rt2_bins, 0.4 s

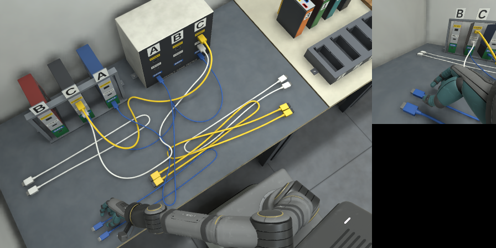R 337 485 37, 0 64 -77, 100 0 0, 14, tips 13 21 104, 13 58 105, 5 37 62. Base. Camera 85 353 1127, 32 -21 -92, -54 -84 0

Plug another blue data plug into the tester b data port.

0 128 138 116 128 128 127 213 128 128 128 128 128 128 128 128 128 128 128 128
